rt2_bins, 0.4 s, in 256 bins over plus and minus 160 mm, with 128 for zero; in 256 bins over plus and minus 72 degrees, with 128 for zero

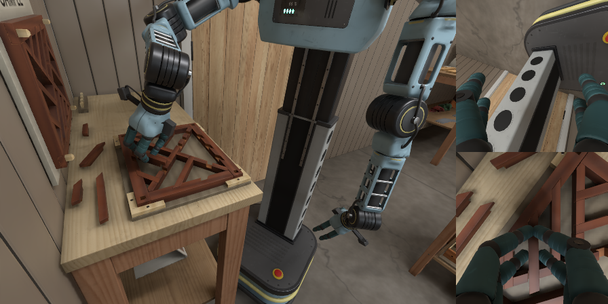R 510 -184 931, 9 -39 -92, -97 -23 0, 0, tips 19 -5 130, 19 8 130, -19 15 131, -19 -11 131. L 26 232 562, -51 -32 -80, 84 -37 -39, 112, tips 19 66 131, 19 -66 131, -19 -66 131, -19 66 131. Base. Camera 760 237 1220, -70 -49 -52, -60 80 6

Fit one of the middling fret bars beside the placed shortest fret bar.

0 130 126 126 128 129 127 255 128 128 128 128 128 128 128 128 128 128 128 128 128 128 128 128 128 128 0 128 128 128 128 128 128 128 128 128 128 128 128 128 128 128
